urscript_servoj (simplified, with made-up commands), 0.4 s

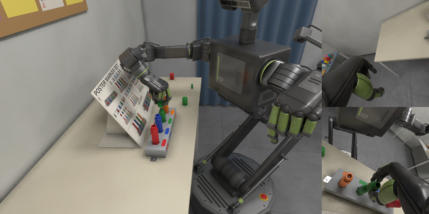R joints 90 33 -76 92 127 -94 -71, 394 -77 143, 1 0 -100, -73 68 0, 20, tips 15 28 124, 24 64 125, 6 63 125, -10 43 56, -22 42 51. L joints 131 88 -80 109 98 -102 18, 340 431 301, 0 0 -100, -100 9 0, 27, tips 15 -17 125, 15 -75 125, 6 -44 74, -10 -41 66, -21 -39 59. Torso joints 280. Base. Camera 700 627 599, -34 -78 -53, -89 44 -8
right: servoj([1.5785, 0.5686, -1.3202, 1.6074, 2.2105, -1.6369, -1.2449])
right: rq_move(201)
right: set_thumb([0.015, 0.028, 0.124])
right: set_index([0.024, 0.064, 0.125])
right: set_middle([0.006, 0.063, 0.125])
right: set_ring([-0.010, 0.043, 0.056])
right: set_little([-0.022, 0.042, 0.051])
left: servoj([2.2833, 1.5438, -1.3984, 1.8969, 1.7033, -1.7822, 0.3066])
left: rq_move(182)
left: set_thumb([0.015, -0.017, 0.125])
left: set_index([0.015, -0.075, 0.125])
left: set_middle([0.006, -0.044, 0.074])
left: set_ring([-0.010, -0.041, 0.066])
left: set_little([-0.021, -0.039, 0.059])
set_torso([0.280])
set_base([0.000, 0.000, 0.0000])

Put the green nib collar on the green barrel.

right: servoj([1.5476, 0.5729, -1.3325, 1.6288, 2.1779, -1.6142, -1.2496])
right: rq_move(241)
right: set_thumb([0.015, 0.044, 0.120])
right: set_index([0.023, 0.058, 0.123])
right: set_middle([0.006, 0.054, 0.122])
left: set_index([0.015, -0.076, 0.125])
left: set_ring([-0.010, -0.041, 0.065])
set_base([0.000, 0.000, 0.0002])
